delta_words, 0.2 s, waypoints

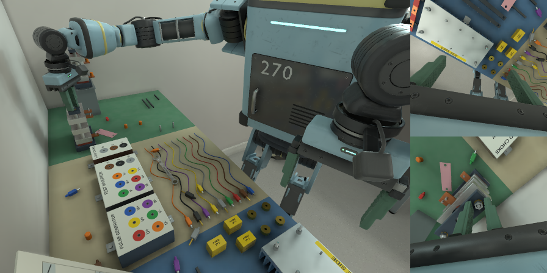R -446 345 666, 0 100 0, -3 0 -100, 21. L 199 261 223, 0 100 0, -78 0 63, 110. Base. Camera 529, 2 56 83, 100 -4 0

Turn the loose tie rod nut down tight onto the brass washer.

R near 1 cw 17 close 21 B500500500
